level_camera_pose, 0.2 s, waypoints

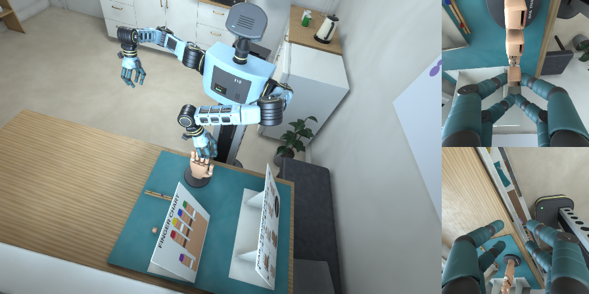R -323 760 939, 3 98 -21, 58 15 80, 31, tips 19 -24 131, 19 24 131, -19 23 131, -19 -24 131. L 81 806 575, 51 85 -15, 31 -2 95, 11, tips 19 12 130, 19 -15 130, -19 -5 130, -19 4 130. Base. Camera 1051, 12 79 60, 99 -15 0
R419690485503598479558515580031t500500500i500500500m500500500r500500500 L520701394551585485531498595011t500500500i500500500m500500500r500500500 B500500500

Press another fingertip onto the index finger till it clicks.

R419690485503598479558515580032t500499500 L520703394551585485531497595000t500476487i501541469m500538469r500462468
